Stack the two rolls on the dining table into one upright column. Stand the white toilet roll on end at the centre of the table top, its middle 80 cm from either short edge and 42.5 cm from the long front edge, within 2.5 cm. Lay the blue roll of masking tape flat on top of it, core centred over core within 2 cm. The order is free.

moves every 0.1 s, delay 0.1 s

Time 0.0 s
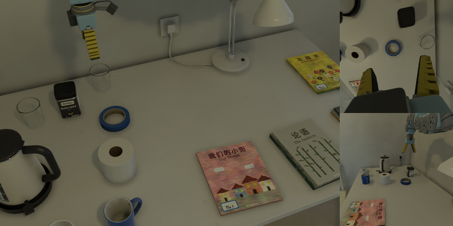C546 R439658471500600500464500593092e492601489

hold
B501500505
B504500517
B508500533
B512500548
B514499559
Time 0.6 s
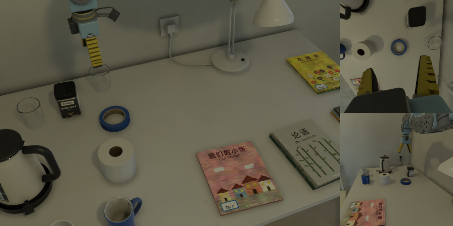C546 R444658453500600500456500590092e496601476

B515498565
B515498566
B514498562
B511497553
B508497542
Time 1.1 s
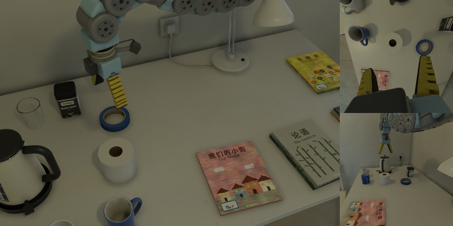C546 R463658414500600500437500578092e507601450

B505499527
B502500511
hold
hold
hold
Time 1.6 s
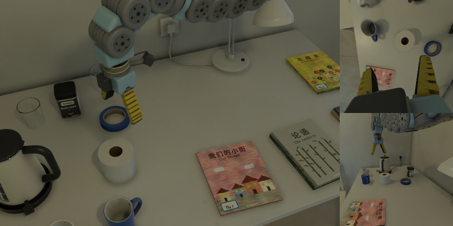C546 R470658404500600500432500573092e513601440

hold
R500505501500507500493e505497499
R499510501500514500486e508492495
R500511501500517500500e510487494
R498510502500518501491e509485493
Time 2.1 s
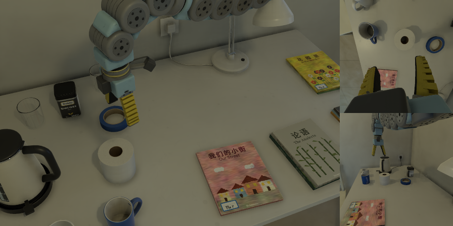C546 R470662404501600500443500582078e515600439

R499510502500518501500e507482493
R500511502500517501492e505483494
R500510502500517501500e502492499
R499510502500517501492
R498511503500517501500
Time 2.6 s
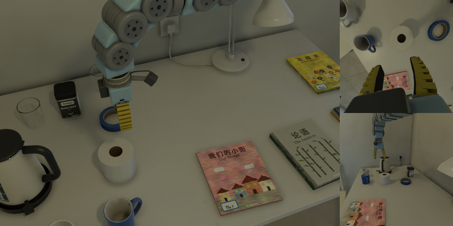C546 R470668405500600501474500596061e517592436

R500512503499517500495
R499511502499517500500
R498511503500517500500
R499511503500517500500
R499511504500518501500
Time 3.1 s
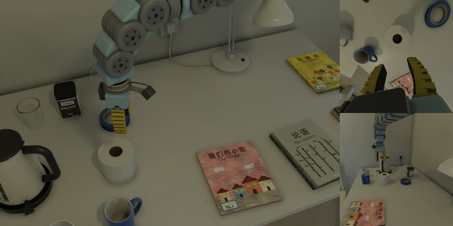C546 R469675407501600500510500599053e515595436

R498511504500518501500
R499512504499517500500
R499512505499517500500
R499511506500517500500
R499510505500517500500
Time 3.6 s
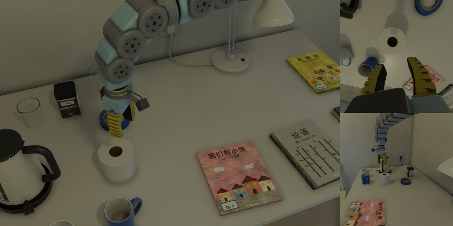C546 R469681410500600500540500591053e515597438

R498510505500517500500
R498511506500517500500
R497510507500517500500
R498509508500517501500
R497509508500517501500
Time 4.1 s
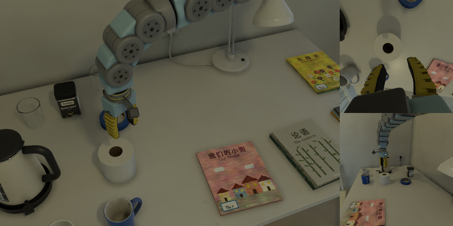C546 R467687413500600500568500573053e513601439

R498509507500517500500
R498508508500515500500
R500505504500509500500
hold
hold
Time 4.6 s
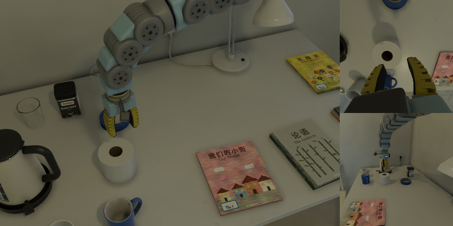C546 R467691416500600500584500554053e513603441

hold
hold
R500505501e500504501
R500513501e500512501
R500518501e500518501
R500516500e500516501
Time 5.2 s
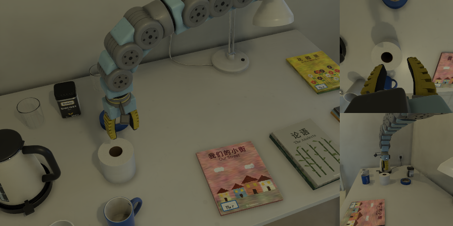C546 R467695416500600500584500554053e513605441

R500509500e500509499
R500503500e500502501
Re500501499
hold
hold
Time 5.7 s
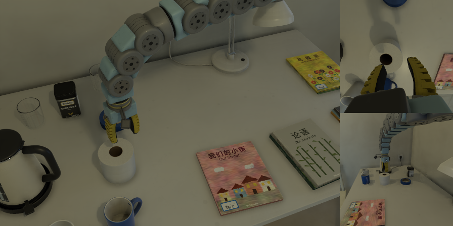C546 R467698416500600500584500554053e513610441

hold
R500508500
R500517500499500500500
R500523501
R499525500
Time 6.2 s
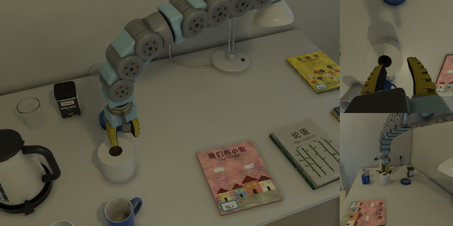C546 R467703417500600500584500554053e512613442

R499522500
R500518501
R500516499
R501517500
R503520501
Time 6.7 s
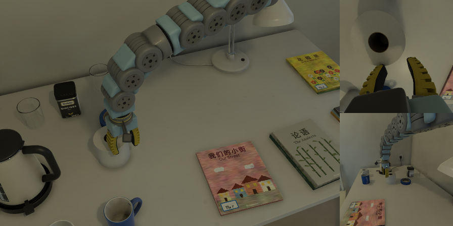C546 R466714416498600499584502554052e511623443

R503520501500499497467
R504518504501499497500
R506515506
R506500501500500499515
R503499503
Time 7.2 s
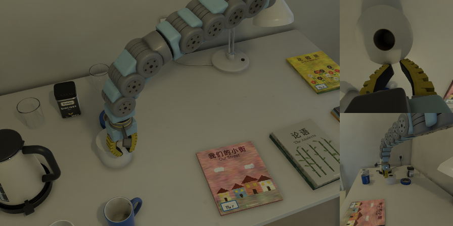C546 R466716415497600498584504554023e512625443

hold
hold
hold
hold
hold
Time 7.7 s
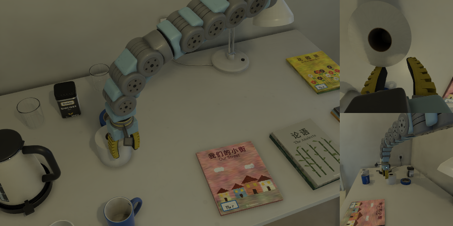C546 R466716416498600498584503554051e511625444

hold
R500494500
R500487499
R500479499
R499474502
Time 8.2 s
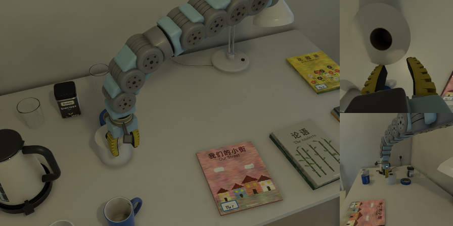C546 R466712416498600498584503554051e511623443

R497474512501500499500
R495478524502500498500
R493482529502500498500
R493487529502500498500
R495492525
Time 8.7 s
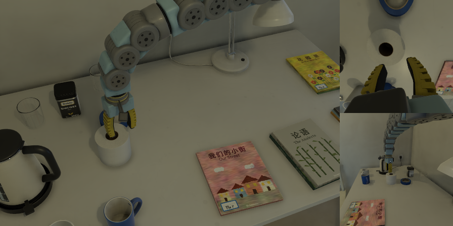C546 R463700426499600499584502554051e511610446

R496495518
R498498508501500499500
hold
hold
R499507501
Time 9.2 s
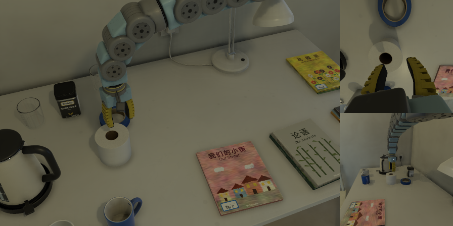C546 R462698432501600500584499554051e510608450

R499516502
R500523503
R500526502
R500523502500501501500
R500517500
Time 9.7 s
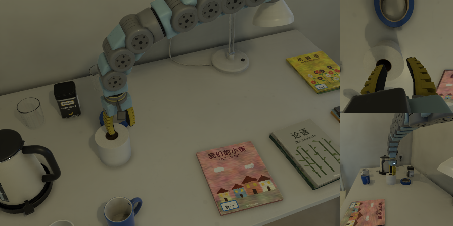C546 R462710433501600501584499554051e507616451

R500515499
R499516501
R500516501
R500513500500500500470
R500507499
